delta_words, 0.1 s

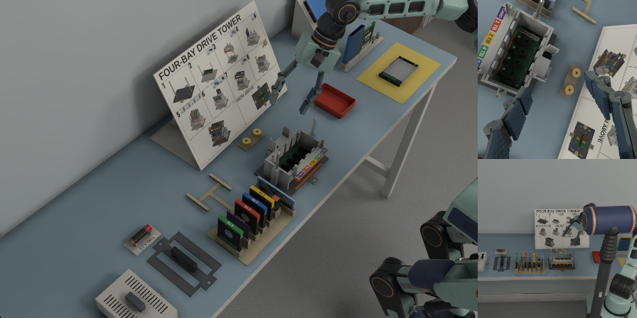R 177 1036 1076, -36 91 -22, -93 -36 1, 78. Base. Camera 1212, 3 76 64, 100 -4 0

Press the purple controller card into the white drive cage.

R left 52 up 3 near 80 tipnear 10 cw 10 tipleft 1 B500500500
